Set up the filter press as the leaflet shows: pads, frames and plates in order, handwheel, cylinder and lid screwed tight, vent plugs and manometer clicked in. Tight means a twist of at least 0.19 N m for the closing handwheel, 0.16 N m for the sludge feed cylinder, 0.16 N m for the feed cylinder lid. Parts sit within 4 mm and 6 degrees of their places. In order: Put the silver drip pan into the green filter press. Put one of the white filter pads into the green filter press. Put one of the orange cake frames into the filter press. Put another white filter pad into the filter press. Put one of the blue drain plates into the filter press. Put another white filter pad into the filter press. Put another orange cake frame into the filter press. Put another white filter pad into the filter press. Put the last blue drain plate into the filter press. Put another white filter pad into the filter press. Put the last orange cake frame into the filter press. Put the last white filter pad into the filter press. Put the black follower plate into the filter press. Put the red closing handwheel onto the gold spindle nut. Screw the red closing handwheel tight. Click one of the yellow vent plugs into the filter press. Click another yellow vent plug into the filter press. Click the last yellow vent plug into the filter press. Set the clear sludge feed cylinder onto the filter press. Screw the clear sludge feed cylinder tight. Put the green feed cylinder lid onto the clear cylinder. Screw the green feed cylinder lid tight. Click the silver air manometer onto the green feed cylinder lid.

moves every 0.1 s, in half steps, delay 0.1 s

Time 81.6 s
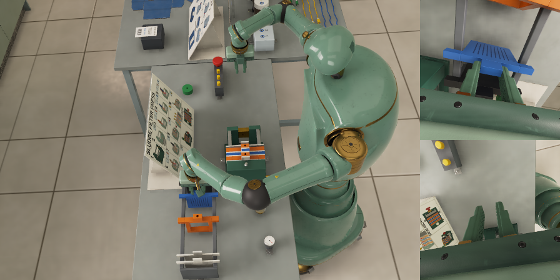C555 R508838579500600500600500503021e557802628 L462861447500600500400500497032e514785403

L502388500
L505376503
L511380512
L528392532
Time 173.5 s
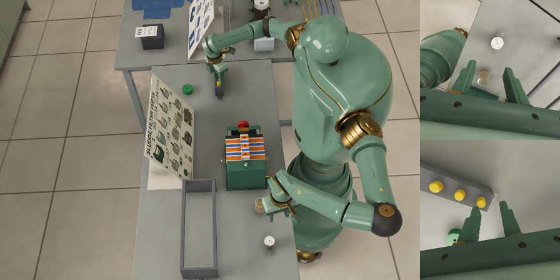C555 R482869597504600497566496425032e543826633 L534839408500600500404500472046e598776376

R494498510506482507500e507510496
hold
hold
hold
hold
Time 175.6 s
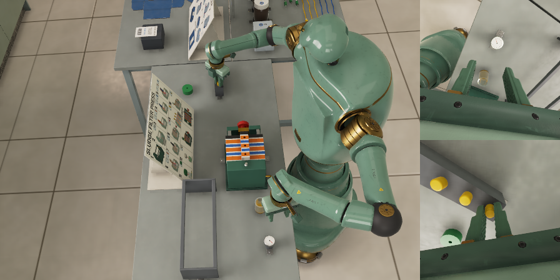C555 R481878599500600500572500431015e547834629 L534839408500600500404500472046e597776376

R501452494e486470518
R503426470e470444528
R509412442e456430529
R514414414e440432517
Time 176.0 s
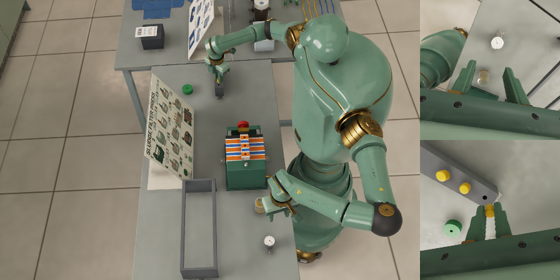C555 R482865593499600501572501431015e541824633 L534839408500600500404500472046e597776376

R522424396498500500500e429448497
R526434385e422468476
R526442378e413484455
R525448375e406488436
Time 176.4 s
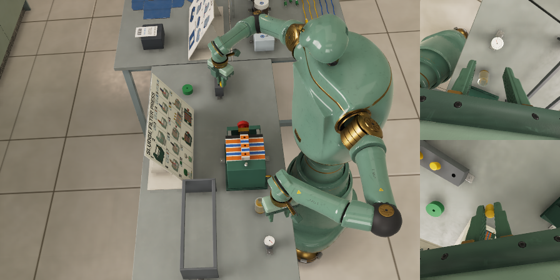C555 R488851570499600501572501431015e525816629 L534839408500600500404500472046e597776376

R526454370e402478425
R528460368e401464415
R528464368e407464403
R530470367e418468390
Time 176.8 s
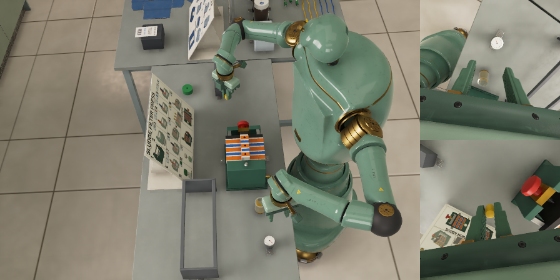C555 R494843543500600501572501431015e504810611 L534839408500600500404500472046e597776376

R531476367e428468382
R531484365
R529490365
R531496365e475496364
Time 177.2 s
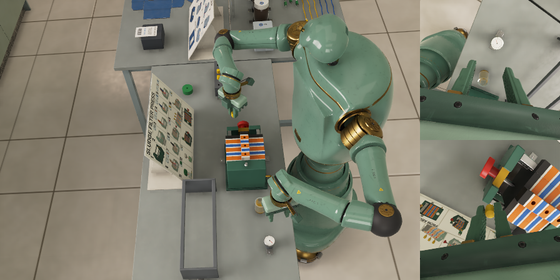C555 R501839512500600502572501431015e491803583 L534839408500600500404500472046e597776376

R531500367e492506364
R530506369e504510371
R528510380e515510383
R523516410e519516415
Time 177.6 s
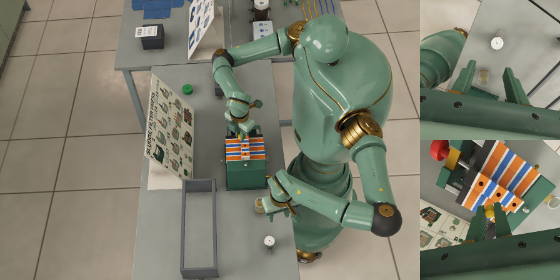C555 R507841486500600502572501431015e491804556 L534839408500600500404500472046e597776376

R515518443
R508512473
R502504491
hold
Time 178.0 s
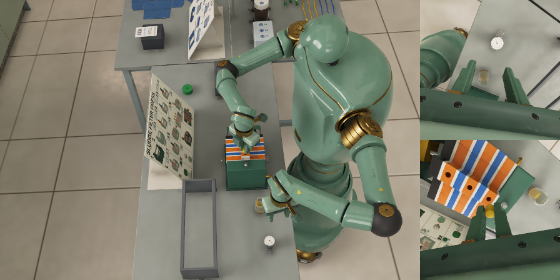C555 R508843481500600501572500431015e494807549 L534839408500600500404500472046e597776376

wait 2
R502502501
R503506503
R503510505
R504510507498500500500
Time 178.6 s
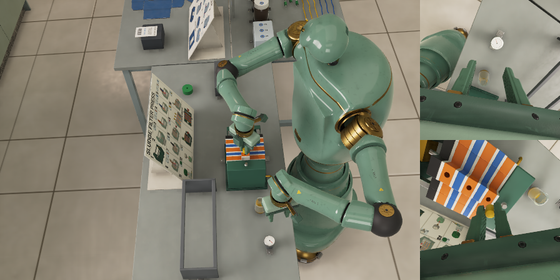C555 R508844481500600500572500431015e494808549 L534839408500600500404500472046e597776376

R503508505
R501508504
R500510502
R500510502
